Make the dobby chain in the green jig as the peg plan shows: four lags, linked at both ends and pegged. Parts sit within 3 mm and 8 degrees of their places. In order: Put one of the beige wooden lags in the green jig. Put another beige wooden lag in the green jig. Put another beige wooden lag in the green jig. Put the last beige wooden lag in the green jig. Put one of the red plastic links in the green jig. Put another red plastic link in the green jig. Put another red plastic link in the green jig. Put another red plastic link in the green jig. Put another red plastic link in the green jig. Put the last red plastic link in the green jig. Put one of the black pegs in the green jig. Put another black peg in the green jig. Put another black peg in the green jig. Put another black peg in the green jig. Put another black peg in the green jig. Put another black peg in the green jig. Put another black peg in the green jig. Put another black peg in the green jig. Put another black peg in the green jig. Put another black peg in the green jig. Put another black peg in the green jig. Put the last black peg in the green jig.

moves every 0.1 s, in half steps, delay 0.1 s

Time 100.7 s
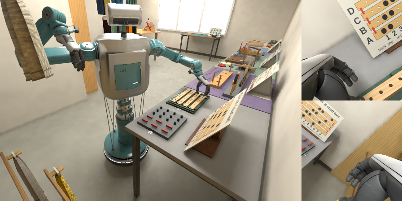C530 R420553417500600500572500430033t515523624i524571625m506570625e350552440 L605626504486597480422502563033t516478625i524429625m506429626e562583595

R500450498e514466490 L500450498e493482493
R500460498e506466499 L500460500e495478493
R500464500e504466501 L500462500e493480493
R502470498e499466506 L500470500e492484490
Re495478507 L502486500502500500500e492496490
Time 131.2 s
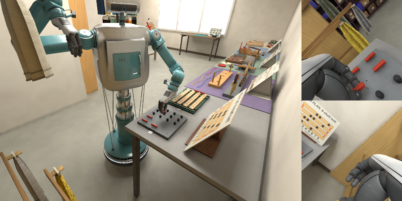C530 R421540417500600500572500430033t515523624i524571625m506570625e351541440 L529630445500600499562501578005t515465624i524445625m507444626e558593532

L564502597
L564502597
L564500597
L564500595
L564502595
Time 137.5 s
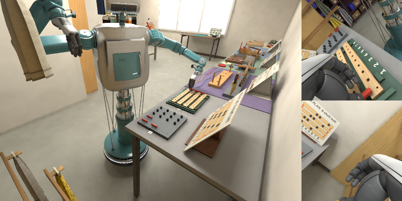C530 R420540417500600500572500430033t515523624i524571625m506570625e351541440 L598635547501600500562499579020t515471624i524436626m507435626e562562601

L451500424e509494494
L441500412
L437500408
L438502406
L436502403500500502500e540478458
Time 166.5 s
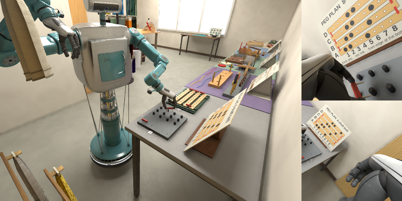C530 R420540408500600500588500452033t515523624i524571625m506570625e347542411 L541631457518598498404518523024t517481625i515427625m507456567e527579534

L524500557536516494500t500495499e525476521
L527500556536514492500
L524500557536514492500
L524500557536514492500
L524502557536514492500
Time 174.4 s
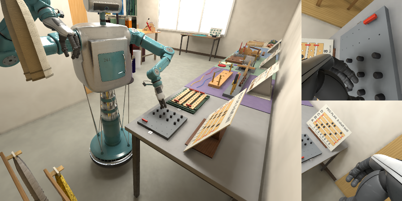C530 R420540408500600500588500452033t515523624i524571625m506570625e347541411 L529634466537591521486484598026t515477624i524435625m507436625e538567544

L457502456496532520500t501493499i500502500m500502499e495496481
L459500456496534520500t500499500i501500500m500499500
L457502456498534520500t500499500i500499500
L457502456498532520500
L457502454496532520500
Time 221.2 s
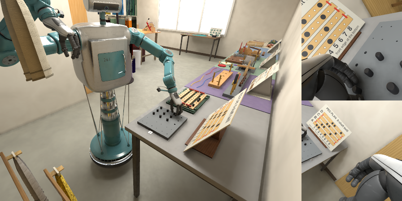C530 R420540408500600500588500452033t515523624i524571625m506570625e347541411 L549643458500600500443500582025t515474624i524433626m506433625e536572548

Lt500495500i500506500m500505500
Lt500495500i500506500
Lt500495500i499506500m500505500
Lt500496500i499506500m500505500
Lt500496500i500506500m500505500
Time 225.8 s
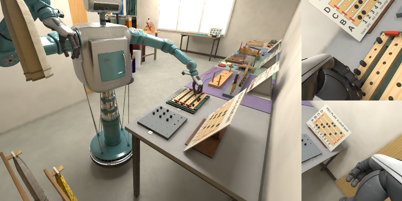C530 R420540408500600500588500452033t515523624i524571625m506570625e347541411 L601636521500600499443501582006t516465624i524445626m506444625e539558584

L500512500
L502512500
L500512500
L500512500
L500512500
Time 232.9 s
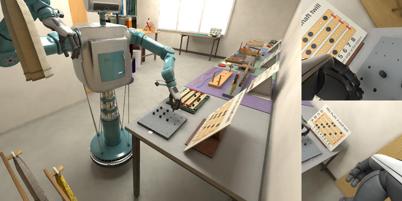C530 R420540408500600500588500452033t515523624i524571625m506570625e347541411 L548630456500600500443500582007t515465625i524443625m506443626e539565550

L570502586e515478576
L572500586e511474573
L570500586e506474570
L570500586t500491497
L570500588
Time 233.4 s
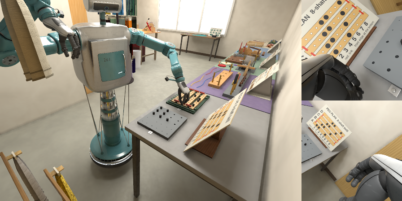C530 R420540408500600500588500452033t515523624i524571625m506570625e347541411 L565631477500600500443500582007t515465625i524443625m506443626e542561566

L572500588t501490497
L570500586
L570500586t501489496i499505498m500506497
L568500583
L565500579
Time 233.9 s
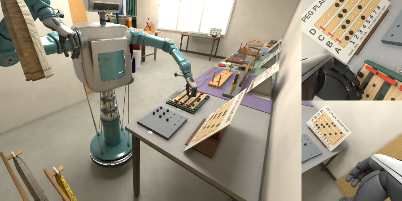C530 R420540408500600500588500452033t515523624i524571625m506570625e347541412 L584631500500600500443500582006t515465624i524443625m506443626e541556580

L553500564
L538504547
L522514526
L508520510
L502516502
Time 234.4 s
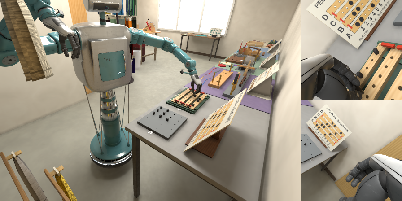C530 R420540408500600500588500452033t515523624i524571625m506570625e347541412 L596632515500600500443500582006t515465624i524444625m506444625e540556584

hold
hold
hold
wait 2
L498500498
hold
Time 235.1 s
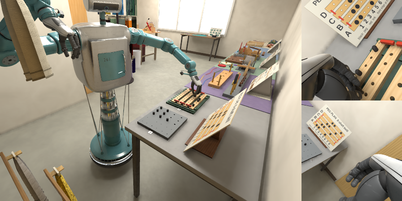C530 R420540408500600500588500452033t515523624i524571625m506570625e347541411 L596634515500600500443500582006t515465624i524444625m506444625e540556584

hold
hold
L500500500498500498500
L500504502499500496500e501494504
L500508502499500496500
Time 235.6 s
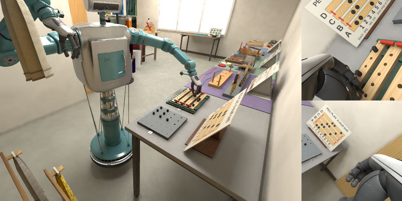C530 R420540408500600500588500452033t515523624i524571625m506570625e347541411 L596634515502600500443501582006t515465624i524444625m506444625e540556584

L502508500
L500510500
L500512500
L500512500
L500512500
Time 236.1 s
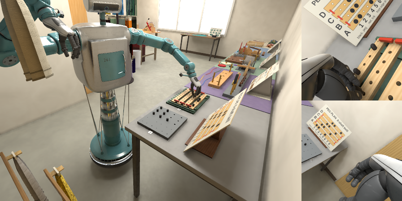C530 R420540408500600500588500452033t515523624i524571625m506570625e347542411 L596637515503600499443502582006t515465624i524444625m506444625e540557583

L500512500
L500512500
L500512500
L500512500500500498500
L500512500
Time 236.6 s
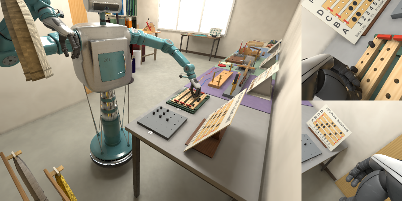C530 R420540408500600500588500452033t515523624i524571625m506570625e347542411 L596640515503600499443502582006t515465624i524444625m506444625e540558582

L500510500
hold
hold
Lt501493498i499503499m500503498
Lt500499500i500501500m500501500
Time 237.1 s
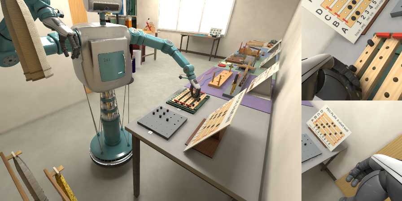C530 R420540408500600500588500452033t515523624i524571625m506570625e347542411 L596641515504600499443503582006t515465624i524444625m506444625e539559582

Lt500501500i500499500m500499500
Lt500501500i500498500m500498500
Lt500502500i500498500m500498500
Lt500502500i500497500m500497500
Lt500506500i500493500m500492500
Lt500504500
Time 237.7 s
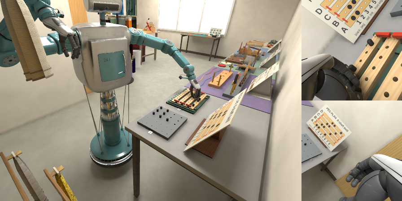C530 R420540408500600500588500452033t515523624i524571625m506570625e347542411 L596641515503600500443502582015t515470624i524439625m507439625e540559582

hold
hold
L500490500
L498468498
L493456493t500501500i500499500m500499500
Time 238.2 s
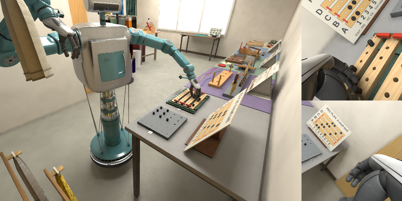C530 R420540408500600500588500452033t515523624i524571625m506570625e347542411 L596639515503600499443502582023t515472624i524435625m507434625e540558583

L483468481
L470488464
L455498443500500502500
L444500427
L435502419e506510467
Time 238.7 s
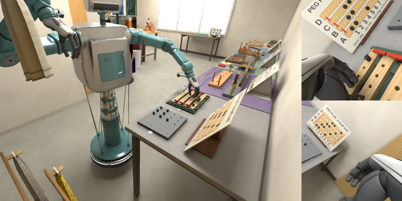C530 R420540408500600500588500452033t515523624i524571625m506570625e347542411 L588634505503600499443502582024t515473624i524434625m507433625e540556583

L434504417e505514460
L432502415500500502500e505518452
L432502417
L434502417
L434504417
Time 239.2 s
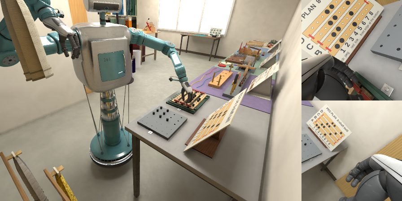C530 R420540408500600500588500452033t515523624i524571625m506570625e347541411 L570635483502600499443502582024t515473624i524434625m507433625e541561572

L434502417500500502500
L432502417e494518430
L432502417
L434502417
L434502417502500502500
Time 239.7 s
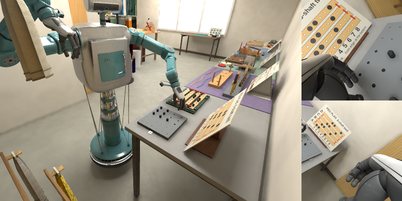C530 R420540408500600500588500452033t515523624i524571625m506570625e347541411 L552636461501600499443501582024t515473624i524434625m507433625e539567554

L435502419
L440502426
L450502440e476504441
L467500459
L482500476
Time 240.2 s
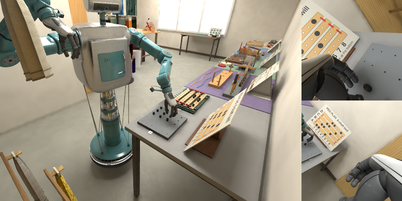C530 R420540408500600500588500452033t515523624i524571625m506570625e347541411 L537636442500600500443500582024t515473624i524434625m507433625e532571534

L494500491
hold
hold
L500500500
hold
L500512500
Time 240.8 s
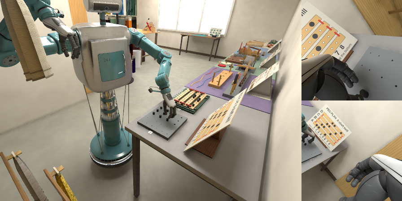C530 R420540408500600500588500452033t515523624i524571625m506570625e347541411 L535636440500600500443500582024t515473624i524434625m507433625e531571531

L500524500
L500532500
L500534500
L500524500
hold
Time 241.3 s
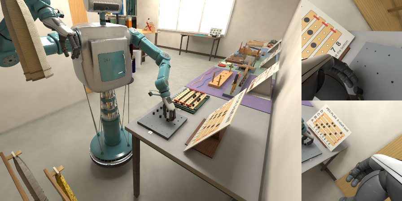C530 R420540408500600500588500452033t515523624i524571625m506570625e347542411 L535643440500600500443500582024t515473624i524434625m507433625e529574531

hold
Lt500499500i500501500m500502500
Lt500495500i500504500m500505500
hold
Lt500496500i500504500m500505500
Lt500496500i500504500m500505500
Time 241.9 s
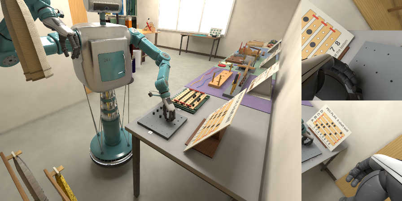C530 R420540408500600500588500452033t515523624i524571625m506570625e347541411 L535643440500600500443500582015t515469624i524438625m507438625e529574531

Lt500496500i500504500m500505500
Lt500496500i500504500m500505500
Lt500501500i500504500m500505500
Li500505500m500500499
Lt500496499i499501500m500502499
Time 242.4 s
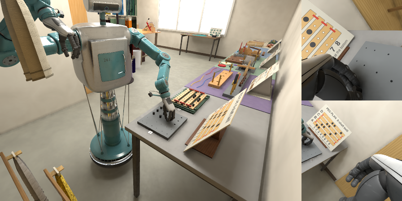C530 R420540408500600500588500452033t515523624i524571625m506570625e347541411 L535643440500600500443500582009t515468625i524442625m507443626e529574531

Lt501489497i499501499m500503498
Lt501488497
L498498500t501491497m499504498
L498482500t501492498i499504499m499505498
L500462500
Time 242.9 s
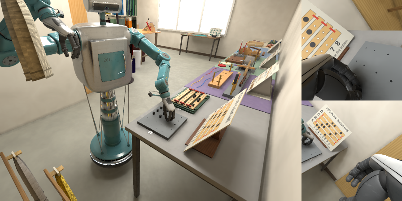C530 R420540408500600500588500452033t515523624i524571625m506570625e347542411 L535643440500600500443500582007t515465624i524441625m506443625e529574531

L504444503
L507438507
L518458524e524472527
L533482541
L550498562
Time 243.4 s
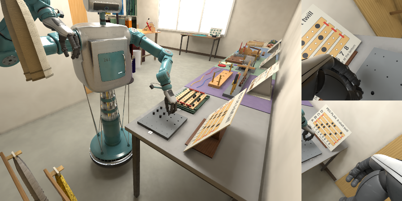C530 R420540408500600500588500452033t515523624i524571625m506570625e347541411 L538631444500600500443500582007t515465624i524442626m506444625e533569534

L564500576
L570500586
L572500586e522478583
L572502586e517476578
L572500586e511476575
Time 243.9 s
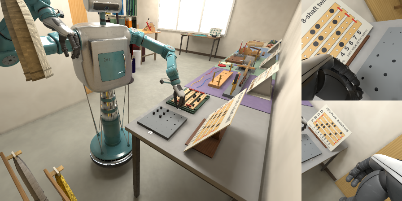C530 R420540408500600500588500452033t515523624i524571625m506570625e347541411 L555631465500600500443500582007t515465624i524442626m506444625e540565554

L572500588t500493498e507476572
L572500588
L570500584
L567500581
L555502569t500491497i499504498
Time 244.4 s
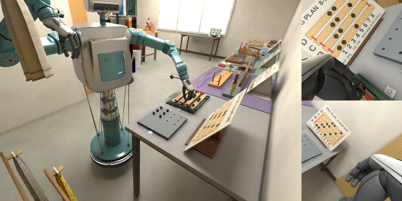C530 R420540408500600500588500452033t515523624i524571625m506570625e347541411 L576631490500600500443500582007t515465624i524442626m506444625e541558575

L541502552t500490497i499505498m500505498
L525510529t500491497i499504498
L510520512t500493498m500504498
L502518502i500503499
L500508500
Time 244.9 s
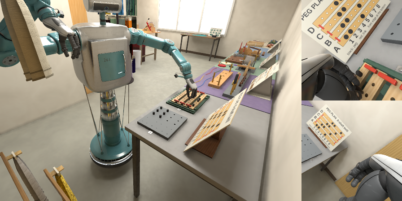C530 R420540408500600500588500452033t515523624i524571625m506570625e347541411 L582633497500600500443500582007t515465624i523442625m506444625e541558578

hold
hold
hold
L500502502498500500500
L502504502
L502508502498500500500t500492498i499504499m500505498
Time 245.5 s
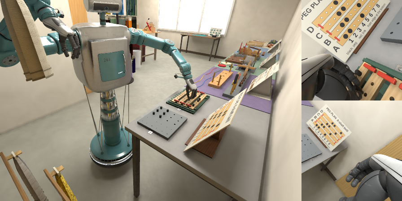C530 R420540408500600500588500452033t515523624i524571625m506570625e347541411 L582634497500600499443501582007t515465624i524442625m506443625e541558578

L500510500
L500512500
L500512500
L500512500
L500512500
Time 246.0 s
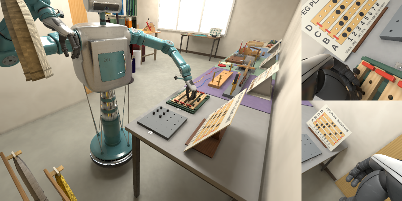C530 R420540408500600500588500452033t515523624i524571625m506570625e347541411 L582637497500600499443501582007t515465624i524442625m507443625e540560578

L500512500
L500512500
L500512500
L500512500
L500512500
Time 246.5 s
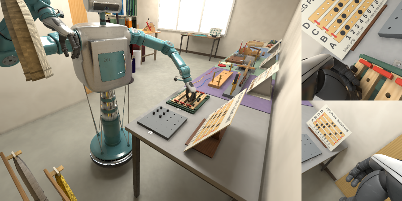C530 R420540408500600500588500452033t515523624i524571625m506570625e347541411 L582640498500600499443501582007t515465624i524442625m507443625e540561577

L500508500
hold
Lt501490497m499506498
Lt501489496i499504498m499506497
hold
L500500500
Lt501489497
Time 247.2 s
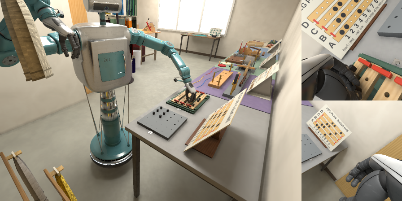C530 R420540408500600500588500452033t515523624i524571625m506570625e347541411 L582641497500600499443501582006t515465624i524443625m506444625e540562576

hold
hold
Lt500494498i499503499m500503498
Lt500499500i500501500m500501500
Lt500501500i500499500m500499500
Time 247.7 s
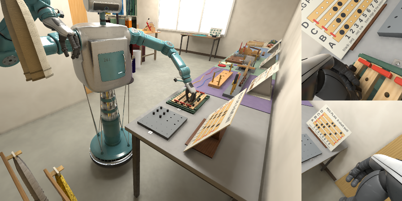C530 R420540408500600500588500452033t515523624i524571625m506570625e347541411 L582641497500600499443501582007t515465624i524442625m506444625e540562576

Lt500501500i500498500m500499500
Lt500502500i500498500m500498500
Lt500502500i500497500m500497500
Lt500505500i500494500m500492500
Li500495500
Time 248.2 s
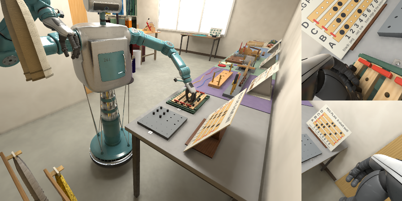C530 R420540408500600500588500452033t515523624i524571625m506570625e347541411 L583641497500600499443501582015t515469624i524438625m506439625e540562576

hold
hold
L500492500
L498470500
L491456494t501501500i500498500m500499500
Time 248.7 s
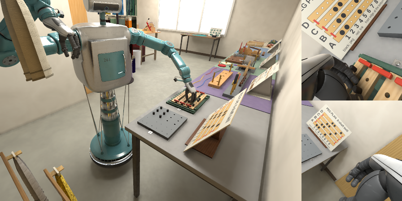C530 R420540408500600500588500452033t515523624i524571625m506570625e347541411 L582640497500600499443501582022t515472624i524435625m506434625e540561576

L475470483
L457490470
L435502454t500501500
L421504443
L412504437
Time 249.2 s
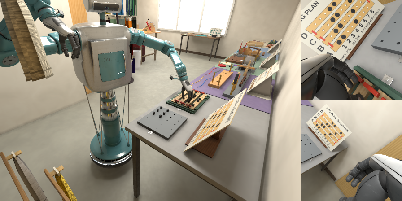C530 R420540408500600500588500452033t515523624i524571625m506570625e347541411 L569635488500600499443501582025t515473624i524433625m506434625e540562576

L410504435502500500500
L408506435e497524449
L412504436
L419502441
L431504453
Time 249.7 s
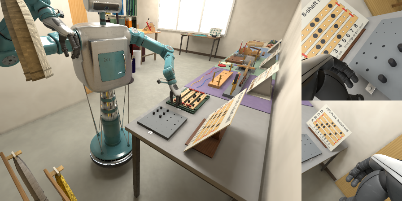C530 R420540408500600500588500452033t515523624i524571625m506570625e347541411 L545636471500600499443500582025t515473624i524433625m506434625e538569563

L453504467
L473502481
hold
L496500497
hold
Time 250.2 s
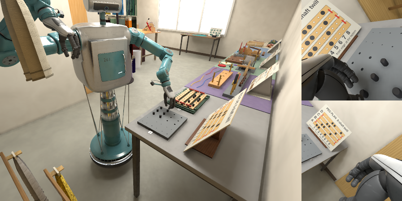C530 R420540408500600500588500452033t515523624i524571625m506570625e347541411 L538636466500600499443500582025t515473624i524433625m506434625e537572558

hold
L500514502
L500528502502502500500
L500534500
L500530498
L498520500
